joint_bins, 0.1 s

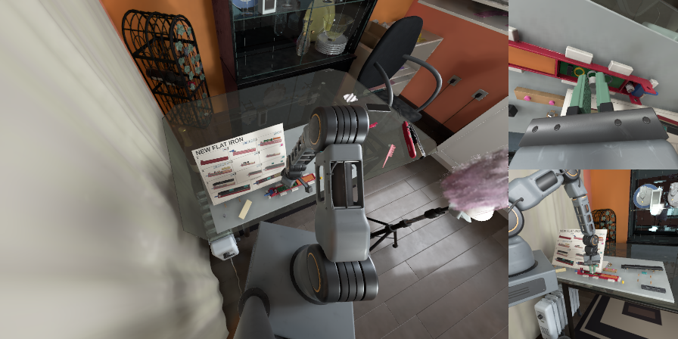R joints -14 50 115 0 15 -50, 433 96 51, 0 0 -100, -90 44 0, 12. Torso joints 565. Base. Head 12 58. Camera 7 181 828, 52 11 -85, 21 -98 0

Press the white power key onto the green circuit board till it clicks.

128 130 128 128 127 128 0 128 128 128 128 128 128
